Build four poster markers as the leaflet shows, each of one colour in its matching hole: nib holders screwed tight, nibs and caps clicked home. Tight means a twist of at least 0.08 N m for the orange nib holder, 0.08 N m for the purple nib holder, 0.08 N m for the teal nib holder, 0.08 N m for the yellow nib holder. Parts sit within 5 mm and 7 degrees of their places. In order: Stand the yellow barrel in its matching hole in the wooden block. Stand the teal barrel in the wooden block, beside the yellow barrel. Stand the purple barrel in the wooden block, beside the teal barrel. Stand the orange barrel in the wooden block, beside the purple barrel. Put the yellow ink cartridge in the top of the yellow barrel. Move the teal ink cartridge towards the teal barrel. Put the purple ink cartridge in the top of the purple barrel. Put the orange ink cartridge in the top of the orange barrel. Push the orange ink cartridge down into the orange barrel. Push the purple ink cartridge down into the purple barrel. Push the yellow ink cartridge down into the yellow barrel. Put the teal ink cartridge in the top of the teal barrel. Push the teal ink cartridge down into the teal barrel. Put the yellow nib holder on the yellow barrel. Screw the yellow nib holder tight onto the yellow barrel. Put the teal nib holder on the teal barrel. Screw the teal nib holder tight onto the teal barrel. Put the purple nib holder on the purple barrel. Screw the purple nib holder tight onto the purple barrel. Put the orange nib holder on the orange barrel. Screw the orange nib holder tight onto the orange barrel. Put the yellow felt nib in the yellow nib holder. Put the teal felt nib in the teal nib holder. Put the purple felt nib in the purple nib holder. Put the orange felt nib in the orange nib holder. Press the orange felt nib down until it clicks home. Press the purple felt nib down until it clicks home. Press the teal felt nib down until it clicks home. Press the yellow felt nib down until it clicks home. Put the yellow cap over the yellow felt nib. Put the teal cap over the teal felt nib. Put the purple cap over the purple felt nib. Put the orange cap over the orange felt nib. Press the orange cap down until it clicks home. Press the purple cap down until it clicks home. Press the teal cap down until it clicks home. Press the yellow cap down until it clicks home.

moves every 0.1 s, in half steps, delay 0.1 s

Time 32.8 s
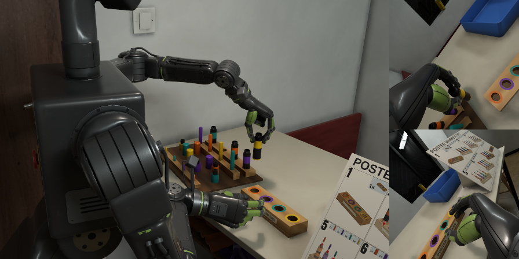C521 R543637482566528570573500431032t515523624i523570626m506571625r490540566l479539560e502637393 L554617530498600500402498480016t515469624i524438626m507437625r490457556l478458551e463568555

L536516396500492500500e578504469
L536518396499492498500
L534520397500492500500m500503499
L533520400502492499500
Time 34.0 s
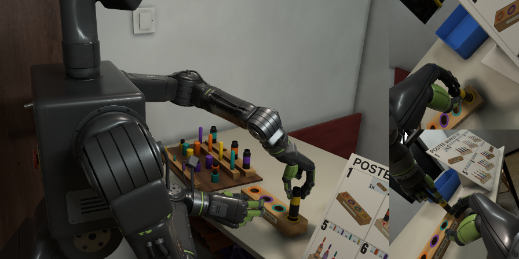C521 R543637482566528570573500432032t515523624i523570626m506571625r490540566l479539560e502637393 L571633483498600501405498468017t515469624i524438625m506437625r490457556l478458551e497577532

hold
L499498498
L497502499499500498500
L497506499
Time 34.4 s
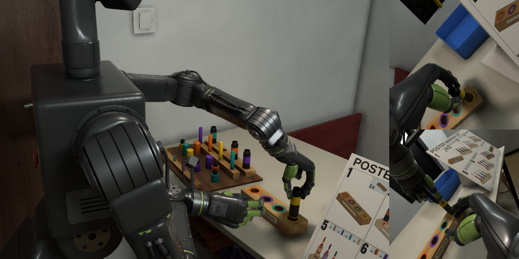C521 R543637482566528570573500432032t515523624i523570626m506571625r490540566l479539560e502637393 L571633483498600500405498468017t515469624i524438626m506437625r490457556l478458551e496577532

L496508498
L499510498
L499514498
L499514498
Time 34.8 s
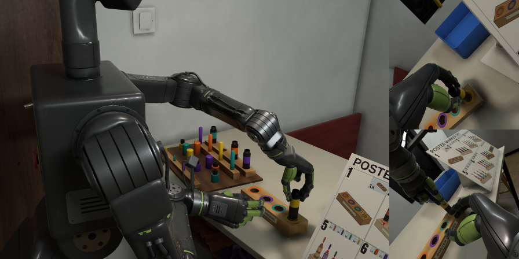C521 R543637482566528570573500431032t515523624i523570626m506571625r490540566l479539560e502637393 L571635483499600500405499468017t515469624i524438626m506437625r490457556l478458551e496579532

L498508497
hold
L499498498
hold
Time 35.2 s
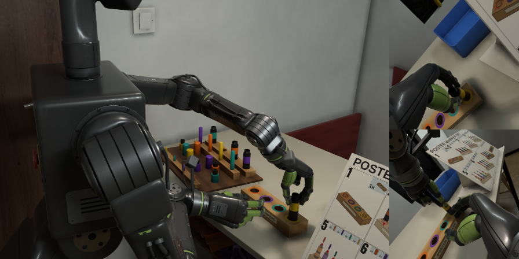C521 R543637482566528570573500431032t515523624i523570626m506571625r490540566l479539560e502637393 L570637483499600500405499468017t515469624i524438626m506437625r490457556l478458551e496580532

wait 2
L499510498
L498522497502500499500
L498520497
L499510498t501491498i499506498m500503499
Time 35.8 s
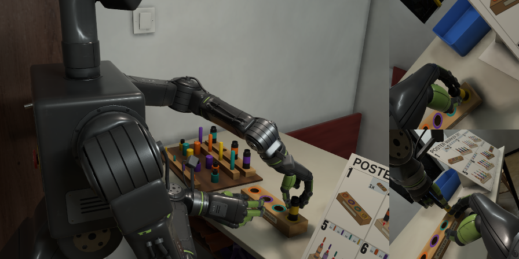C521 R543637482566528570573500431032t515523624i523570626m506571625r490540566l479539560e502637393 L570641483499600500405499468017t515469624i524438626m506437625r490457556l478458551e496582531

L499502498t500497499i500502499m500501499
Lt500501500i500499500m500499500
Lt500503500i500497500m500497500
Lt500505500i500495500m500495500
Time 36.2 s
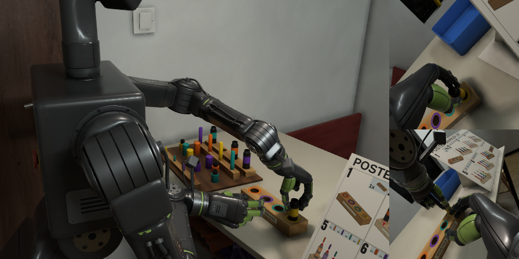C521 R543637482566528570573500431032t515523624i523570626m506571625r490540566l479539560e502637393 L570641483499600500405499468020t515471625i524436626m506436625r490457556l478458551e496582531

Lt500510500i500490500m500490500r500500503l501502502
Lt500507500i500492500m500493500r500501504l500501503
Li500496500r500502507l501502506
Lm501500500
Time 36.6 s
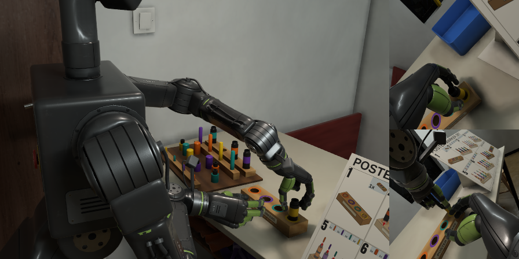C521 R543637482566528570573500431032t515523624i523570626m506571625r490540566l479539560e502637393 L570642483499600500405499468037t515479625i524427625m506427625r490458560l478460554e496582531

Lr500500503l500500502
L499494498r500500502l500500502
L499478498r500500502
L497460502l501501503
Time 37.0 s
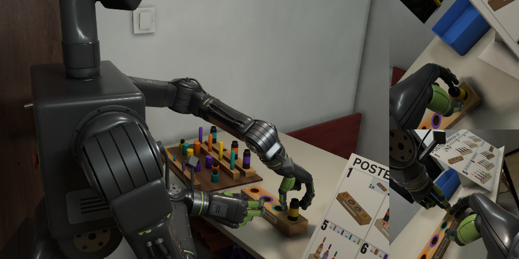C521 R543637482566528570573500431032t515523624i523570626m506571625r490540566l479539560e502637393 L570640483499600500405499468037t515479625i524428625m507428625r490459564l478461558e496581531

L492446520500496500500l501500501e490466521
L482442541500494500500r500501501l501500501
L473454567500492500500
L465472587500488500500
